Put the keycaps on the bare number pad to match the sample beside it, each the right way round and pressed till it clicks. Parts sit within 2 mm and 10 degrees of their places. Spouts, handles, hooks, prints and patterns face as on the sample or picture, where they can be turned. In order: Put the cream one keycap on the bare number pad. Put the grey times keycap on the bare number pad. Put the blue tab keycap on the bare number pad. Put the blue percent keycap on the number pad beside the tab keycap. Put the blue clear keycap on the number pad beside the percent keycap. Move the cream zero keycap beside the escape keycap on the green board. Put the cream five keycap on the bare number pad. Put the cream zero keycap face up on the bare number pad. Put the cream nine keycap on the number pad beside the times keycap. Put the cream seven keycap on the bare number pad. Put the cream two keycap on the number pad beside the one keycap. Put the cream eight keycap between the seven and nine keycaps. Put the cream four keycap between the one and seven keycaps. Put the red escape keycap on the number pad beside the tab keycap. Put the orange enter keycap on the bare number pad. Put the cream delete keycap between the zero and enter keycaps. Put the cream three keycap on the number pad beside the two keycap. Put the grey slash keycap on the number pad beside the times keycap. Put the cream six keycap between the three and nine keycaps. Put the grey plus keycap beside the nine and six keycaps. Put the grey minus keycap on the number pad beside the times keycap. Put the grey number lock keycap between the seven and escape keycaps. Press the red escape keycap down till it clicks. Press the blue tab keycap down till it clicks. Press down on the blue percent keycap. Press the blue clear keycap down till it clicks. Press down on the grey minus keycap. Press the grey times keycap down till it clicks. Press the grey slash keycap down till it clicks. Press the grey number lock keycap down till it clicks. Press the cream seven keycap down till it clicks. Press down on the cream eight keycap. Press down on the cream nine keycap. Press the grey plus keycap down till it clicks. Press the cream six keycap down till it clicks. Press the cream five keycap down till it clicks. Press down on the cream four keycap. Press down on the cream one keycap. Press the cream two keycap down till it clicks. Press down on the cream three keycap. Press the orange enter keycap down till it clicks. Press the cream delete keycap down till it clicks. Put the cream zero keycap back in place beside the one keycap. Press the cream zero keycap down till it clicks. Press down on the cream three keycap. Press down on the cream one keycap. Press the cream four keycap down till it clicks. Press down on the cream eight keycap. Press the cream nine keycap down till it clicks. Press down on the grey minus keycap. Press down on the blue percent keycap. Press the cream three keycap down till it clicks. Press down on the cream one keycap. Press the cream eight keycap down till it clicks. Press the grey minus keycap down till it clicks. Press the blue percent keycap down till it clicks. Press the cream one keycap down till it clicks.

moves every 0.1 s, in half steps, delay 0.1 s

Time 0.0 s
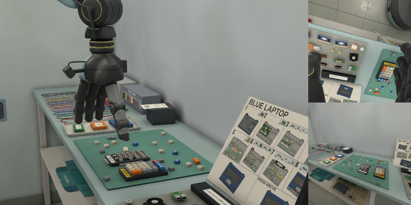C514 R469575508501600500444501583152t500408676i530590678m500590678r470590678e375455553

hold
Ri500503499r500503499
Ri500513494r500513494
Ri500520490r500520490
Ri500528483r500528483
Ri500521485r500521485
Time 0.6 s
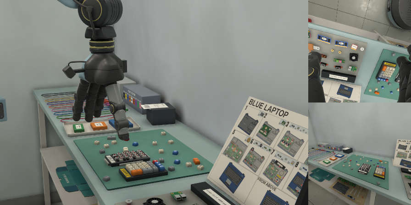C514 R469575508501600500444501583152t500407676i530611668m500590678r470611668e375455553

Ri500511491r500511491
Ri500505496r500505496
hold
hold
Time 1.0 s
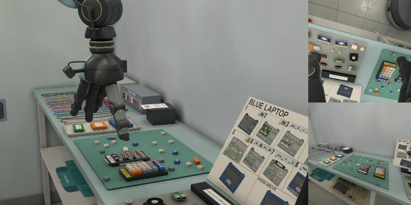C514 R469575508501600500444501583152t500407676i530620661m500590678r470620661e375455553

R500500502i500505496r500505496
R501498506i500504496r500504496
R504496518498502502500
R506492532i500501499r500501499
